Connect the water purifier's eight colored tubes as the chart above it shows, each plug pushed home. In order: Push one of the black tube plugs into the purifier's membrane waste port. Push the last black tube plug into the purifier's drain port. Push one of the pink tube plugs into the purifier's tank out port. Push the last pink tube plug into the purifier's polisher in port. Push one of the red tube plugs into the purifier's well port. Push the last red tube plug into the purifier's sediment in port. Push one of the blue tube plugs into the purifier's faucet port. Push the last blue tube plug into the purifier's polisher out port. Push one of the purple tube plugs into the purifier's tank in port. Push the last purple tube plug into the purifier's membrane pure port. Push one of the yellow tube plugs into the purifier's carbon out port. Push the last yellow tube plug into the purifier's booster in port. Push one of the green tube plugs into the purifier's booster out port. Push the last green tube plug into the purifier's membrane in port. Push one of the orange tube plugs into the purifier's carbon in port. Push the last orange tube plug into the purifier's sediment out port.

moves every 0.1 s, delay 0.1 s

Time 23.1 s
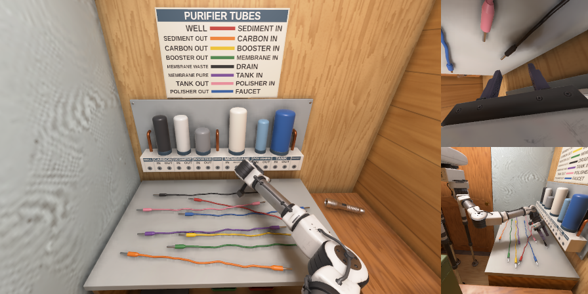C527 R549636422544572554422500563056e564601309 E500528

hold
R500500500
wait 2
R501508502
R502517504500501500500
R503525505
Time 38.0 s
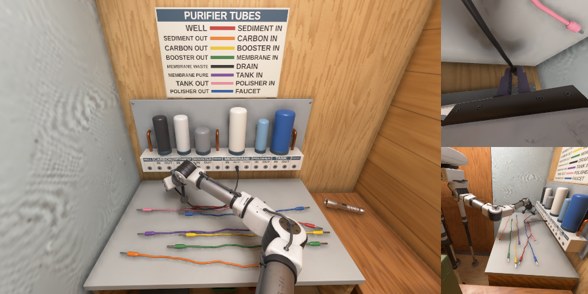C527 R448631415459572557419500441013e540600326 E500528

R556481482499521500500e535495479
R556482482500521500500e532494479
R557482482500522500500e529493479
R557482483499522500500e527492479
R556483487499521500500e521493482
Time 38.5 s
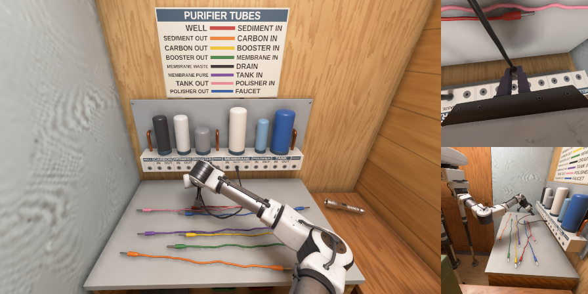C527 R478621406484571568403500477013e558597315 E500528

R548486502499515500500e514492488
R537490516499509500500
R520495522500505499500
R507498520
R500500511
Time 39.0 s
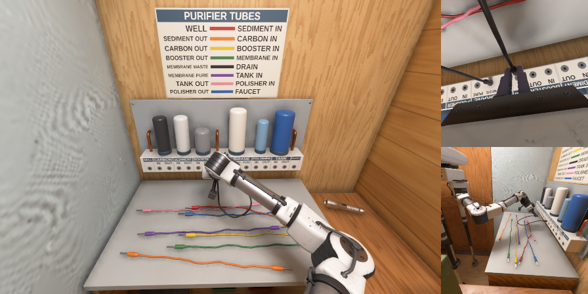C527 R497616410498572569400500497013e564594310 E500528

hold
hold
hold
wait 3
R501500504
R501500507
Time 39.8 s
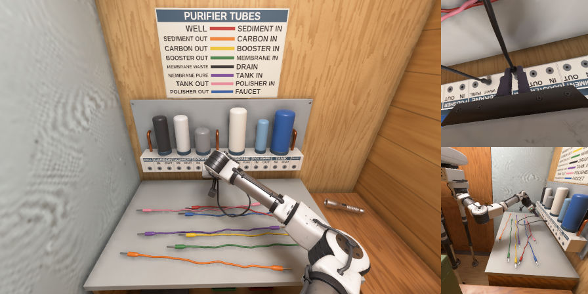C527 R497616412498572569400500497013e563594312 E500528

R500500508
R499500508
R500500509
R500500510
R500500512e495497505
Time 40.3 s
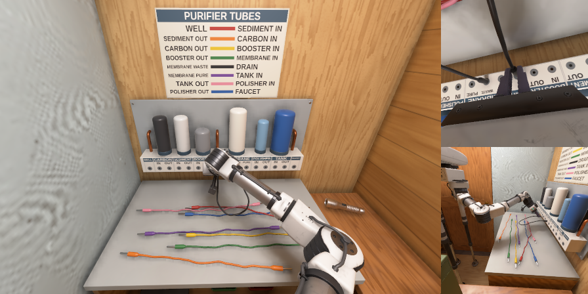C527 R497616416498572569400500497013e561594314 E500528

R500500513e494496506
R500500514e494496506
R500500514
R500500515
R500500513
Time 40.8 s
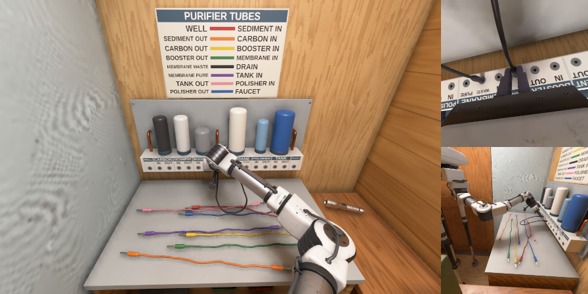C527 R497615422498573568400500497013e558592317 E500528

hold
hold
R501500504
R501500500
R501500499
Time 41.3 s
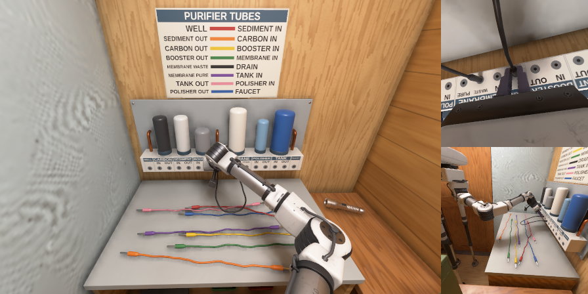C527 R497615423498573568400500497013e558592317 E500528

hold
hold
R500500499500500500518
R500500500
hold
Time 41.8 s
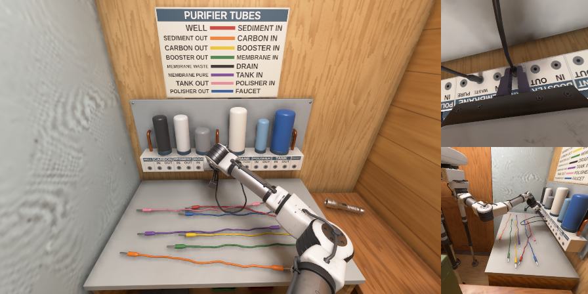C527 R497615423498572569400500497020e558592317 E500528

hold
hold
hold
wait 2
R500495495
R500487486
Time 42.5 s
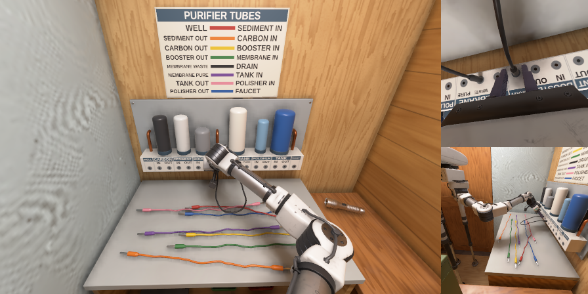C527 R497615423498572569400500497031e558592317 E500528

R502483472e516493487
R505487456e523497479
R517494455497506501508e523496478
R535500468491516501500
R548502484487524502500
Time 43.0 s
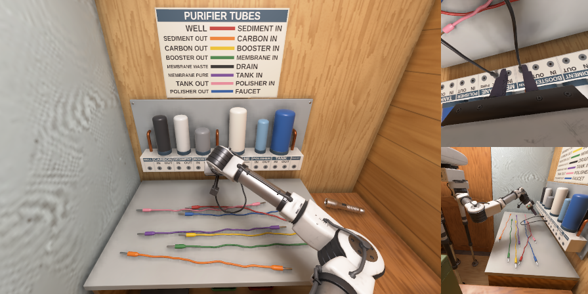C527 R502609405502574567400499504031e566590309 E500528

R552503496485528503500
R552505502485529504500e496489505
R550509503486528506500e495491506
R544519502487528507500
R535531502488528508500
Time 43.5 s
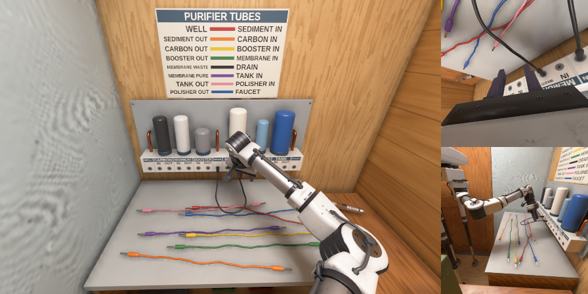C527 R529613404522589539414499551039e567586309 E500528

R525540502490526508500
R516546501492523508500e490519507
R510542500494516506500e493518503
R504530500e497513500
R501518500500502500500
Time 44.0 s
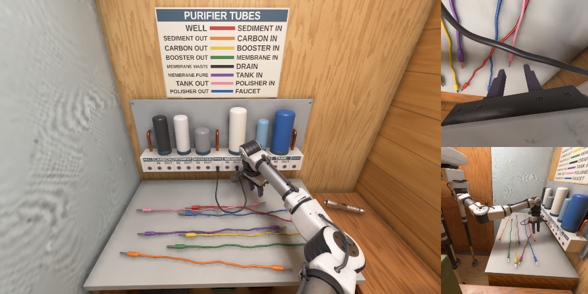C527 R539634404520597515440500580039e562594313 E500528

R500508500
hold
hold
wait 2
R500508500500499500500
R500516499
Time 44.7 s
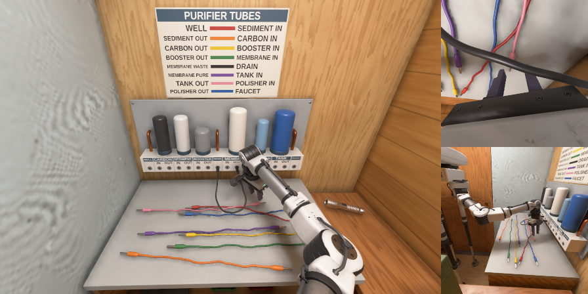C527 R539637404521597516441500581039e561596313 E500528

R500524498500498500500
R499526499
R499523499
R500516500
R500508500e500501500
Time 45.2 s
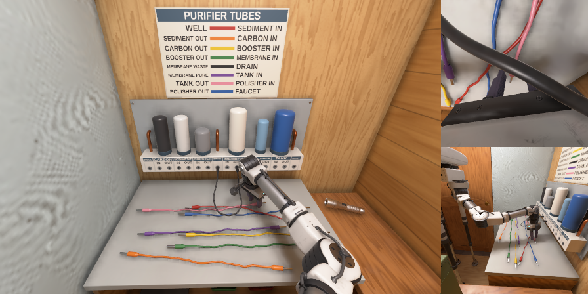C527 R539648404521597516439500580039e561602311 E500528

Re501498500
hold
R500503500500500500462
hold
hold
hold
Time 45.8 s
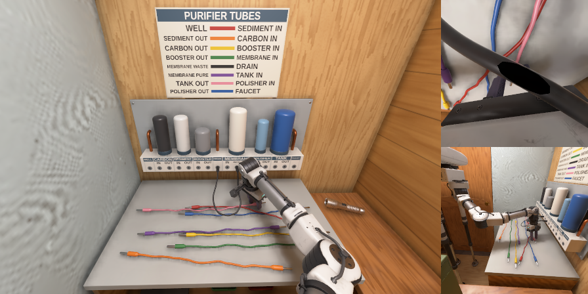C527 R539649404521596516439500579039e562602311 E500528

hold
hold
hold
hold
hold
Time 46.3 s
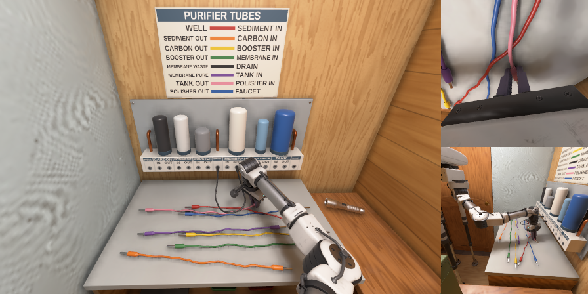C527 R539649404521596516439500580013e562602311 E500528

hold
hold
hold
R499491501
R499479501
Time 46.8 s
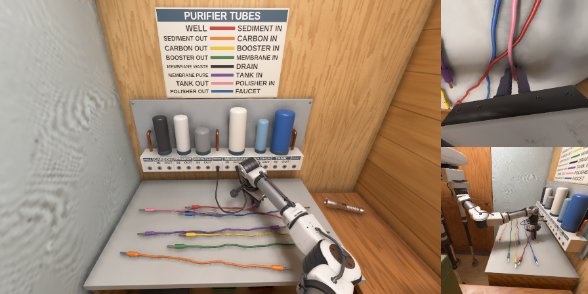C527 R539649404521596516439500580013e562602311 E500528

R500464501500498500500
R502456501500496500500e503477503
R513459500502487499500e512477494
R526469498503478498500e521484482
R534478496503473498500e524491476
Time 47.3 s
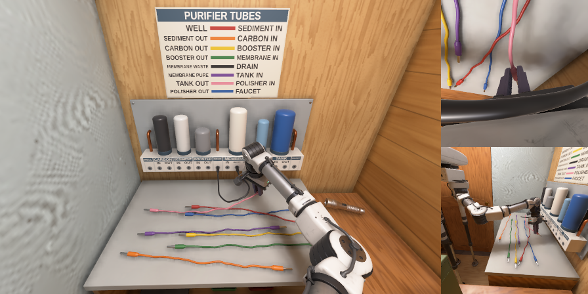C527 R543631404520596520429500570013e564594311 E500528

R535484496503472497500e523495474
R535486497504472497500e521497474
R535486497505472498500e519499474
R536486499505472498500e515500478
R536487503504473499500e510497485
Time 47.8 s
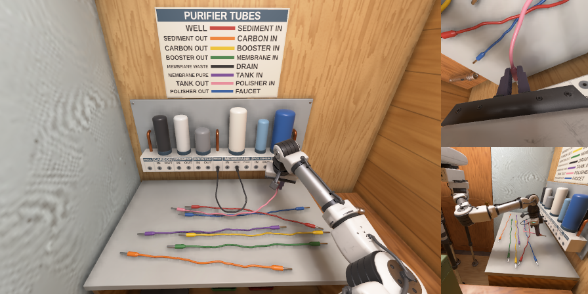C527 R561622402509593535403499526013e576591297 E500528

R533489514503479499500
R527490524503486499500
R515495525502493499500
R505499521
R500501512
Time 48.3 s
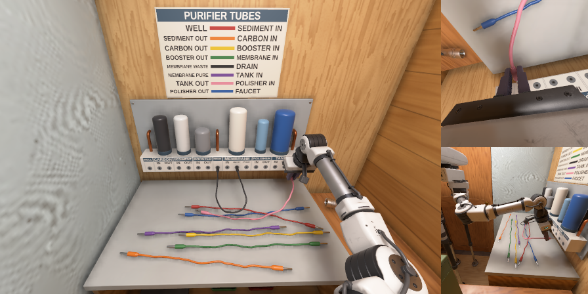C527 R574618411498591541400499497013e575588299 E500528

R499500504500500500500
R500500500
hold
hold
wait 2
R498498502494500499500
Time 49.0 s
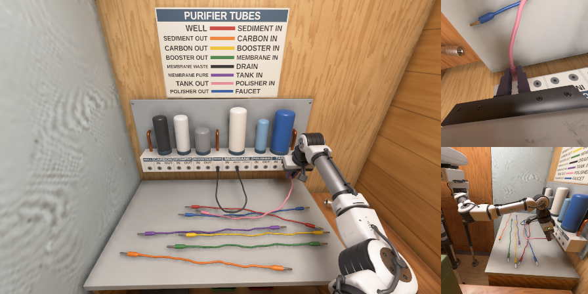C527 R574618413499591541400500498013e573587301 E500528

R497497503489500499500
R496497504492500500500
R499499504
R501499504
R500499507
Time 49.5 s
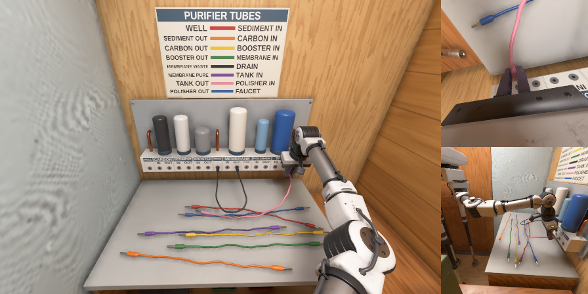C527 R573617415499595532400500498013e568583308 E500528

R499500509
R500500510
R500499512
R500499514
R500500515
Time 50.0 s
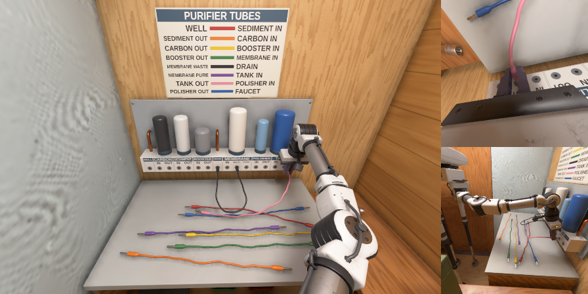C527 R573617420498595531400499497013e563581313 E500528

R500500514501500499500
R500500514
R499500513
hold
hold
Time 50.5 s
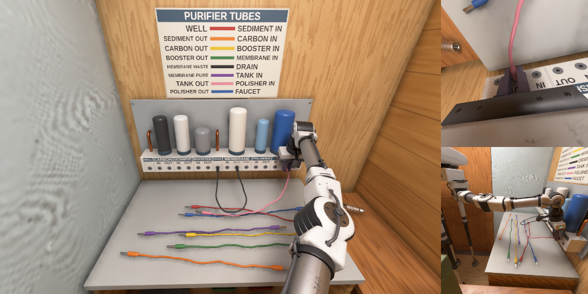C527 R573617424499595530400500497013e555578320 E500528

R500500503
R500500499
hold
hold
R499499499
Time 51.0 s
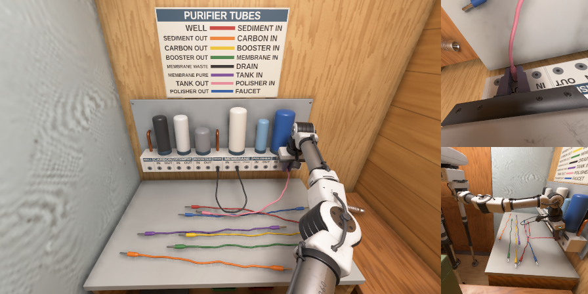C527 R573617424499595532400500497013e557579318 E500528

hold
hold
R500499499500499501519
hold
R499499499500500500500
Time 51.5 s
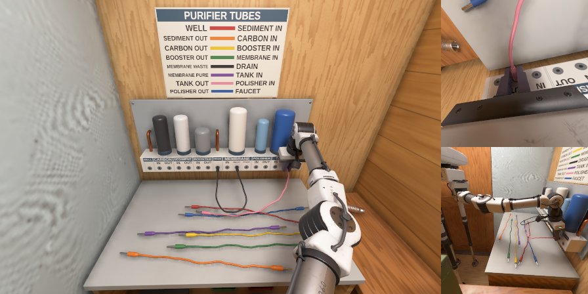C527 R573617424499595532400500497013e557579318 E500528

hold
hold
hold
hold
hold
R501499499
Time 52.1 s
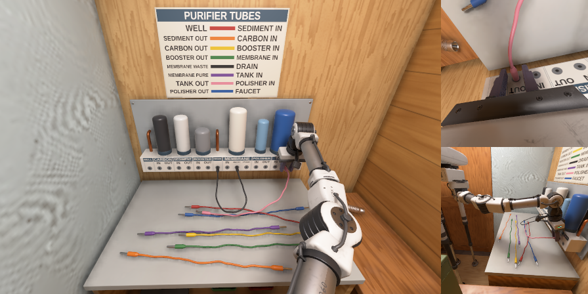C527 R573617424499595532400500497032e558579318 E500528

R501492492e510497492
R500485481e522498482
R500485464
R495490452500498501500
R477495454500491501500e534513458
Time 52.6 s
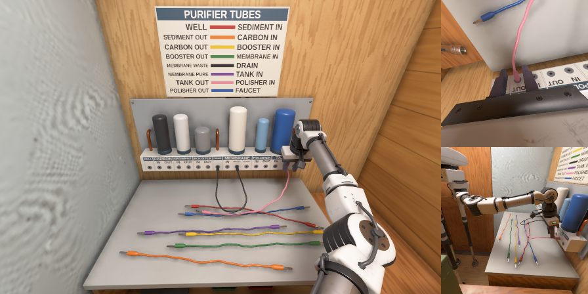C527 R573611413499595532400500497032e567579309 E500528

R456500464499483500500e520512471
R441502477499477500500e507510489
R435502487500474501500e498509503
R433501491500473501500e493508510
R433500493500473501500e490505514
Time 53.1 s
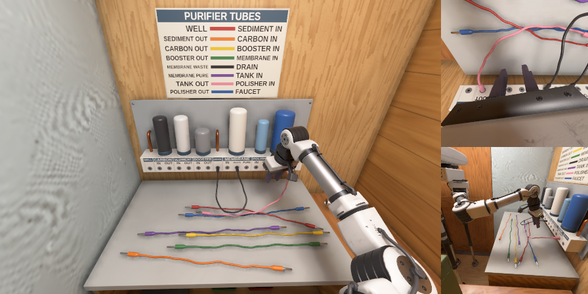C527 R547611398488594531407501462032e576586297 E500528

R434500493500473501500e488504516
R434500493500473501500e485504519
R434500493500474501500e482502522
R435501493500474500500e480500523
R435502492500473500500e477502524
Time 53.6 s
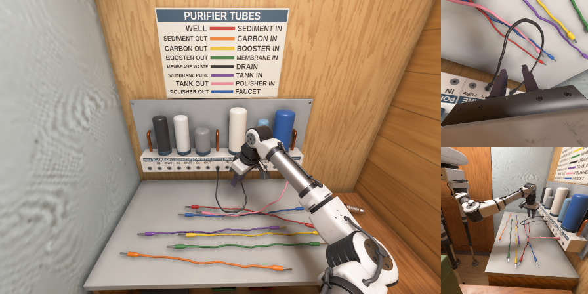C527 R512611394474594522436500423032e569588306 E500528

R438506492500474501500e476504523
R452521494500476501500e480511517
R468538497500480501500e486520509
R485547499500488501500
R495547500
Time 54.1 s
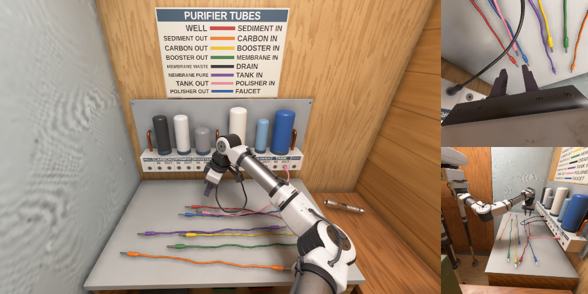C527 R487622391467594509474500403032e558592316 E500528

R500537500
R500524499
R500512500
hold
R501500500
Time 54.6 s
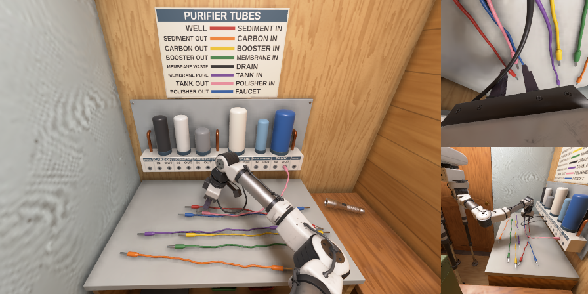C527 R486637391466594508476500403032e558602314 E500528

hold
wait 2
R500508500500498500500
R499517499500496500500e500505498
R499525499500496500500
R500527499500496500500
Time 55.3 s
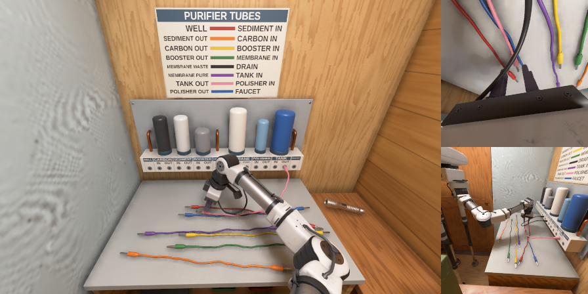C527 R486640391466594508478500402032e558604314 E500528

R500523499500497500500
R500516499
R500508500
R500503500
hold
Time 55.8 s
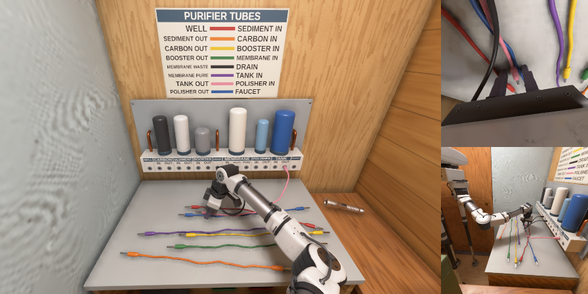C527 R486650390466594506482500402032e557609313 E500528

R500503500500500500469
hold
hold
hold
hold
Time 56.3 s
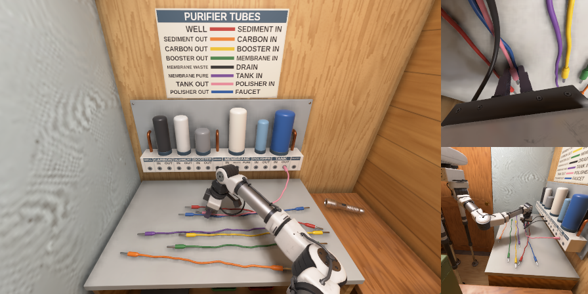C527 R486650390466594507482500402011e557609313 E500528

hold
hold
hold
hold
R500491502
R500479502
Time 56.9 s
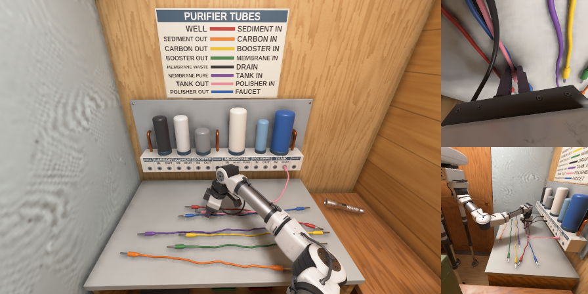C527 R486649390466594506482500402013e557609313 E500528

R500464502e501480507
R501455501e502473508
R501451498500501500500e503473506
R501452492500503500500e505476502
R503458477500511501500
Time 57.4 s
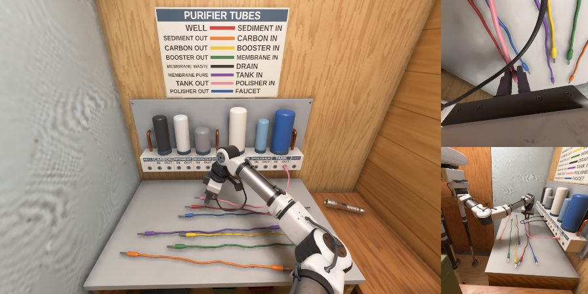C527 R486628390466594507481501402013e558598315 E500528

R506465462500519502500
R510473450500523502500
R515480447499524502500e532499464
R529486455500524502500
R543490468500524502500
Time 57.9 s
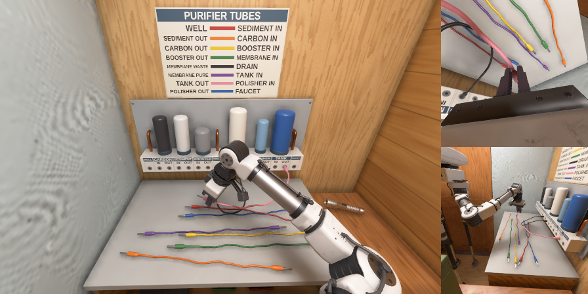C527 R495612366470593522443501418013e575595298 E500528

R552496490500525502500
R555502511500525501500e516503470
R552506529500525501500e508499485
R547508540501525501500e502498497
R542509546502525500500
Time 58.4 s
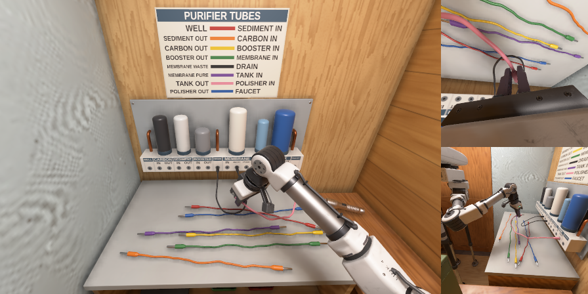C527 R519612371479592533415499448013e581596286 E500528

R539509549502526500500
R536509551502526500500
R532508553503524499500e488492523
R524507551502518499500e485489527
R516505547502511499500e483492527
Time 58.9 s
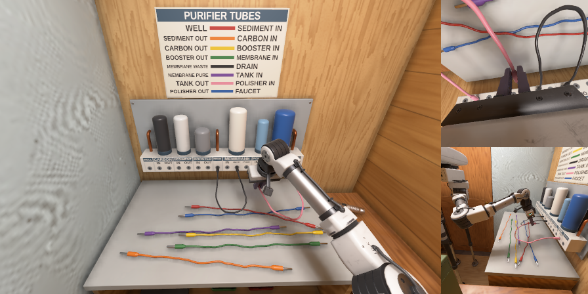C527 R538617397495591542400499490013e577594294 E500528

R508503537e484493524
R502501525
R499500513501501500500
hold
hold
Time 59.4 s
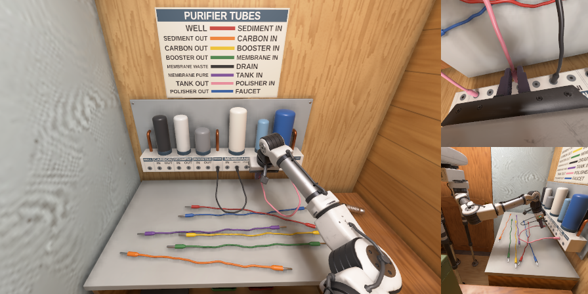C527 R541618412499590543400499498013e571591304 E500528

hold
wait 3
R500500502
R500500504
R499500506
R500500507
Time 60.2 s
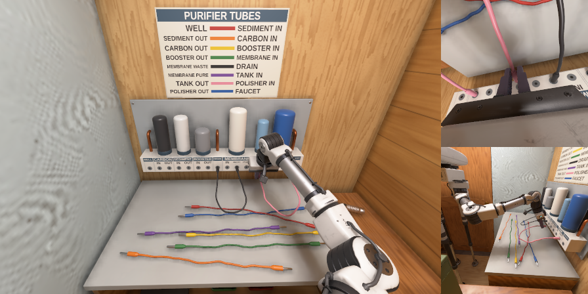C527 R541618413498590543400499498013e570591305 E500528

R500500509
R500499510
R500499512
R500500513
R499500514
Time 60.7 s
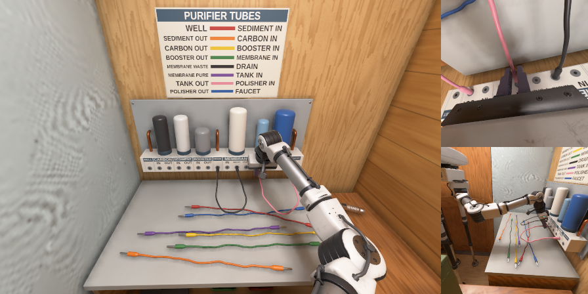C527 R541618418498591542400499497013e567590309 E500528

R500500515
R500500514
R500500512
hold
hold
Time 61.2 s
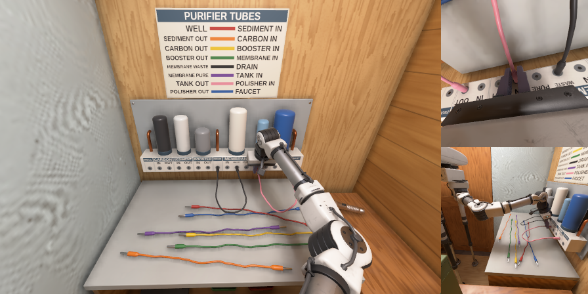C527 R540618422498591541400499497013e563588313 E500528

R500500502
R500500498
R500500497
hold
hold
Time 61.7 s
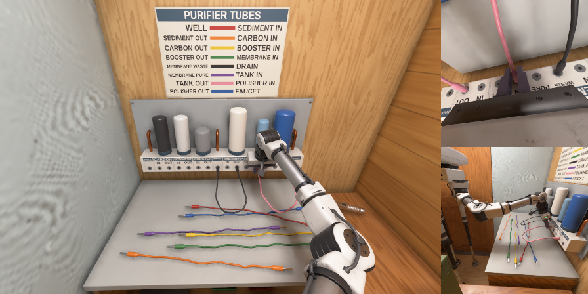C527 R540618422499590543400500498013e564589312 E500528

R500499503
R500499506
R500499507
hold
R500500503e503497497
R500500501
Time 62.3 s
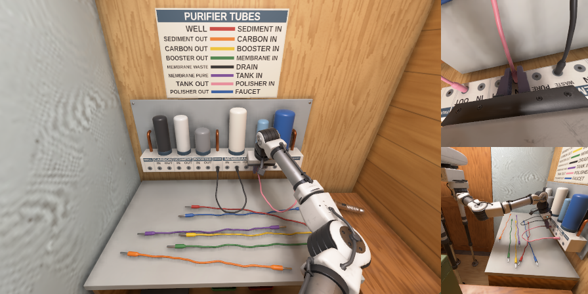C527 R540618423498591541400499497013e562589314 E500528

R500500500
hold
hold
R500500501501500500518
hold
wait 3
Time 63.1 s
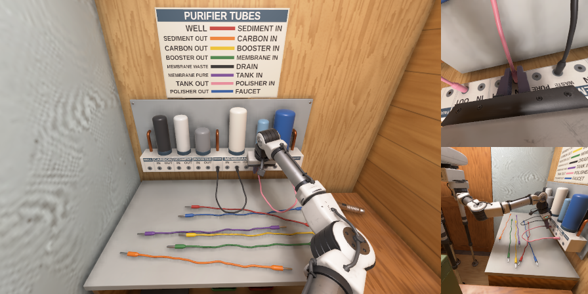C527 R540618422498590543400499498013e564588312 E500528

hold
hold
R500500500
hold
hold
R500495496
